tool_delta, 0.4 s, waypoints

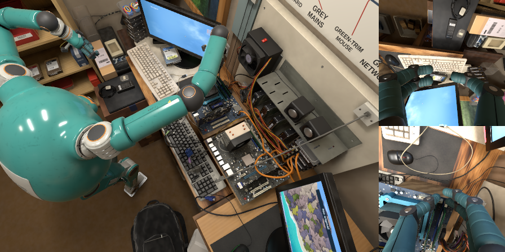R 126 800 651, -1 100 0, 71 1 71, 6, tips 0 -11 146, 12 10 147, -12 14 148. L -459 766 755, 37 90 23, -54 0 84, 30, tips 0 24 130, 12 -23 131, -12 -23 131. Base. Camera 1776, 2 91 42, 100 -2 0

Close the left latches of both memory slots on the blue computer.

R506504490501499498501t500495501i500500500m500493497 L500499499500500500499t500500499i500500500m500500500 B500500500
